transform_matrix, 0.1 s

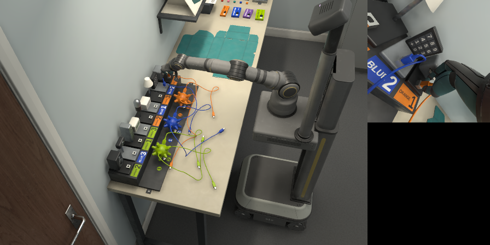R 685 -82 113, -1 -37 -93, 99 -13 5, 1, tips 8 31 103, 13 52 105, 6 38 53. Base. Camera 105 1312 1491, 23 -60 -77, -96 -27 -7
matrix: 0.137 0.990 -0.006 0.685 0.919 -0.130 -0.373 -0.082 -0.370 0.046 -0.928 0.113; gripper: 0.001; thumb: 0.008 0.031 0.103; index: 0.013 0.052 0.105; middle: 0.006 0.038 0.053
base: 0.000 0.000 0.000

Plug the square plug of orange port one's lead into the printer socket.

matrix: 0.135 0.991 -0.016 0.685 0.920 -0.132 -0.370 -0.083 -0.369 0.036 -0.929 0.109; gripper: 0.012; thumb: 0.010 0.022 0.104; index: 0.013 0.061 0.106; middle: 0.006 0.037 0.056
